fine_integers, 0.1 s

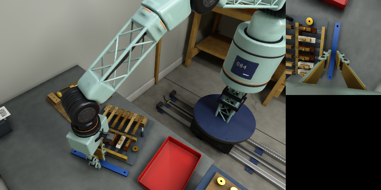R 1045 -217 26, 0 0 -100, 94 33 0, 21. Base. Camera 1205 156 785, -53 -46 -72, -66 75 1
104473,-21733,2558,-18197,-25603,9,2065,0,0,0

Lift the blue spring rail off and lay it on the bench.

104486,-21733,2453,-18204,-25616,21,3595,-1,0,0
